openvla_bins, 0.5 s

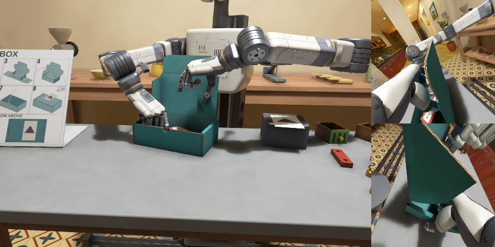R -104 26 785, -8 88 47, 90 27 -35, 32, tips 15 15 125, 15 80 125, 6 43 74, -10 40 66, -22 39 59. L 21 -93 753, -29 78 56, 92 39 -7, 42, tips 13 -8 124, 15 -86 126, 7 -43 74, -10 -40 66, -22 -39 59. Base. Camera 287, 1 -95 -31

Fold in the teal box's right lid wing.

128 128 128 128 128 128 103 127 127 128 128 128 128 128 128 128 128 128 128 128 128 128 129 127 129 128 128 128 103 130 127 128 128 128 128 128 128 128 128 128 128 128 128 128 128 128 128
